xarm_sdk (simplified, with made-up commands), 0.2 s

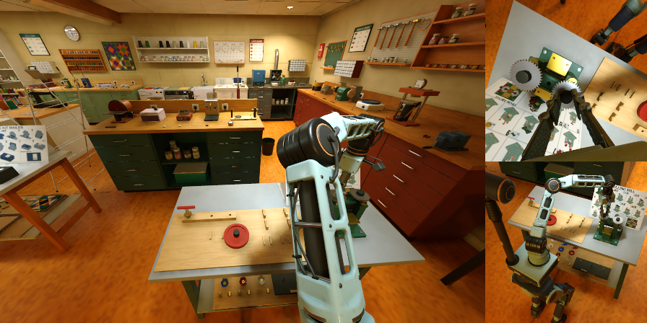R 544 -211 215, 0 0 -100, -78 63 0, 27. Base. Camera 9 143 677, 84 8 -54, 9 -100 0
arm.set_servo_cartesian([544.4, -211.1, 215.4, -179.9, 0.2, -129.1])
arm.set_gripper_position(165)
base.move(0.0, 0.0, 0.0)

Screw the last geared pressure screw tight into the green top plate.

arm.set_servo_cartesian([544.1, -208.1, 214.5, -180.6, 0.1, -148.6])
arm.set_gripper_position(130)
base.move(-0.1, 0.0, 0.0)
